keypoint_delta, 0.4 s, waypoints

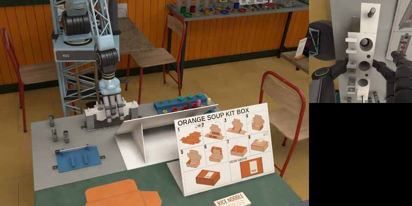R -185 901 1311, 2 100 1, 33 0 -94, 53, tips 0 -40 175, 30 95 176, 0 37 178, -30 95 176. Base. Camera 1786, 2 55 83, 100 -3 0

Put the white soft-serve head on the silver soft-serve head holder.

R500500500497500509503500492t500494500i500500500m500506500r500500500 B500500500
